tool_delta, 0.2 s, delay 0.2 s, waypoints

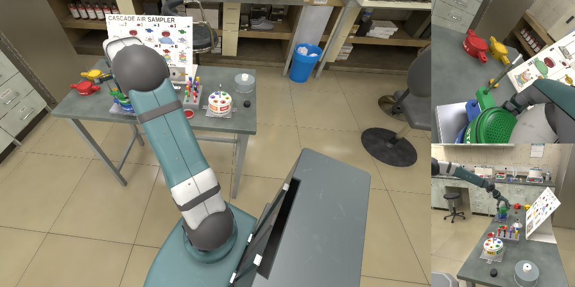R -393 538 696, -5 100 -1, -48 -1 88, 73, tips 14 2 125, 20 92 128, 4 89 126. Base. Head -60 52. Camera 1422, 0 79 62, 100 0 0

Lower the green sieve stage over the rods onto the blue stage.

R500500514500499500485t502521499i499493501m501492499 B499500500
